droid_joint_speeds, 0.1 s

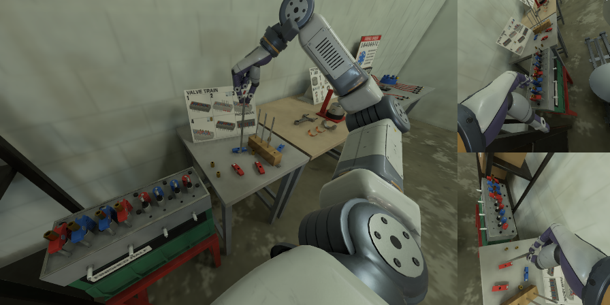R joints 111 79 -70 100 111 -93 -12, 444 -390 372, 0 0 -100, 76 65 0, 0, tips 15 36 125, 16 54 126, 6 45 64, -10 41 58, -22 41 52. L joints 64 64 -20 112 113 -102 -17, 409 284 320, 1 0 -100, -34 94 0, 96, tips 15 12 123, 21 -106 124, 4 -106 125, -13 -107 122, -28 -104 102. Torso joints 629. Base. Head -40 40. Camera 115 -55 550, 59 -49 -65, -64 -77 0

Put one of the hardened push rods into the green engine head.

[0.37, -0.33, -0.53, 0.23, 0.21, 0.37, 0.11, 1.00, 0.000, 0.000, 0.000, 0.000, 0.000, 0.000, 0.000, 0.000, 0.000, 0.000, 0.000, 0.000, 0.000, 0.000, 0.000, 0.01, 0.00, 0.00, 0.01, 0.00, 0.00, 0.01, 0.00, 0.000, 0.000, 0.000, 0.000, 0.000, 0.000, 0.000, 0.000, 0.000, 0.000, 0.000, 0.000, 0.000, 0.000, 0.000, -0.001, 0.000, 0.000, 0.00, 0.00, 0.00]
